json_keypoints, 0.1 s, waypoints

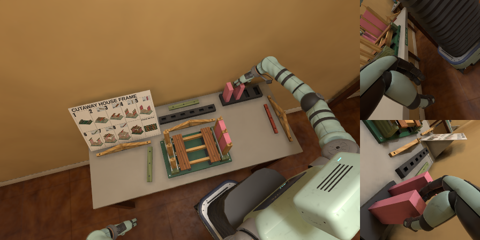R 581 -388 150, 19 -7 -98, 35 94 0, 41, tips 12 12 105, 17 67 106, 3 66 105. L 320 533 65, 0 0 -100, 3 100 0, 31, tips 13 -17 105, 18 -61 106, 4 -61 105. Base. Camera 208 296 1175, 35 -23 -91, -58 -81 -2
{"right": {"points": [559.1, -379.0, 267.8, 570.7, -416.1, 150.3, 592.3, -359.0, 150.2], "thumb": [12.4, 12.5, 104.8], "index": [17.4, 66.5, 105.8], "middle": [3.3, 65.9, 105.5]}, "left": {"points": [320.1, 533.4, 184.6, 320.4, 558.8, 64.5, 319.0, 507.6, 64.6], "thumb": [12.8, -17.4, 104.8], "index": [17.8, -61.4, 105.6], "middle": [3.7, -60.9, 105.4]}, "base": [0.0, 0.0, 0.000]}

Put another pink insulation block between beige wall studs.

{"right": {"points": [558.6, -378.7, 263.1, 570.3, -416.2, 145.6, 592.0, -358.9, 145.5], "thumb": [12.3, 12.6, 104.8], "index": [18.4, 66.9, 105.8]}, "left": {"points": [319.9, 534.2, 184.0, 320.3, 560.0, 64.0, 318.8, 508.1, 64.1], "thumb": [13.0, -17.4, 104.8], "index": [18.6, -61.6, 105.6], "middle": [3.7, -61.5, 105.2]}}
